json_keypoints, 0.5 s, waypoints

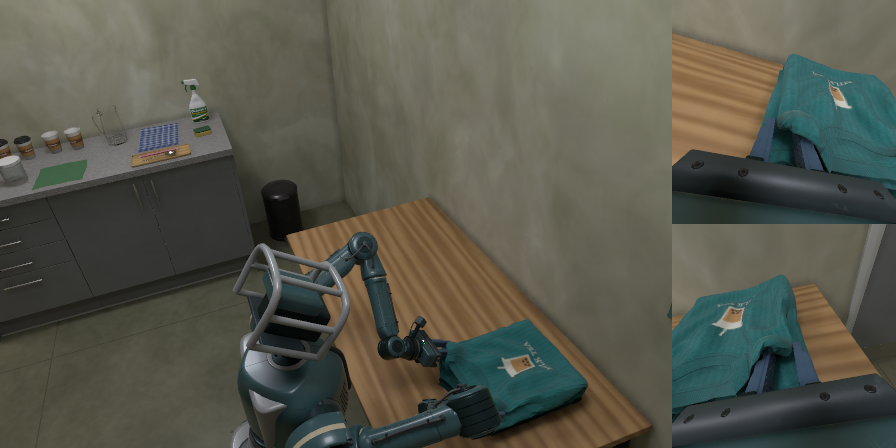R 519 -124 890, 91 1 -41, 1 -100 0, 26. L 511 109 892, 91 1 -41, 2 -100 2, 26. Base. Camera -36 -831 2095, 21 80 -56, 95 -31 -10
{"right": {"points": [409.7, -125.6, 939.7, 518.8, -101.2, 890.3, 519.4, -147.6, 890.5]}, "left": {"points": [402.2, 107.3, 941.4, 511.9, 85.9, 892.2, 510.8, 132.1, 891.2]}, "base": [0.0, 0.0, 0.000]}

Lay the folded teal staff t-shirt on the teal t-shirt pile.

{"right": {"points": [324.6, -156.7, 1024.8, 398.3, -132.7, 930.3, 398.9, -179.1, 930.4]}, "left": {"points": [315.3, 140.0, 1027.4, 389.9, 117.7, 933.2, 388.5, 163.9, 932.5]}, "base": [-0.1, 0.0, 0.000]}
